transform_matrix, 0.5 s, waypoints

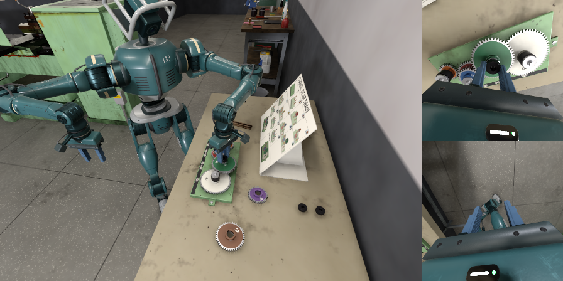R 310 -330 112, 0 0 -100, -52 -85 0, 50. L 513 127 82, 1 -1 -100, 35 -94 1, 29. Base. Camera 1025 -161 687, -68 32 -66, 44 90 -3
right matrix: 0.854 -0.521 0.002 0.310 -0.521 -0.854 0.000 -0.330 0.001 -0.001 -1.000 0.112; gripper: 0.050
left matrix: 0.938 0.345 0.006 0.513 0.345 -0.938 -0.011 0.127 0.002 0.013 -1.000 0.082; gripper: 0.029
base: 0.000 0.000 0.000

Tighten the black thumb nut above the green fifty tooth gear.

right matrix: 0.852 -0.524 -0.005 0.310 -0.524 -0.852 0.004 -0.329 -0.006 -0.001 -1.000 0.111
left matrix: 0.942 0.337 0.006 0.514 0.337 -0.942 -0.011 0.127 0.002 0.013 -1.000 0.082; gripper: 0.050
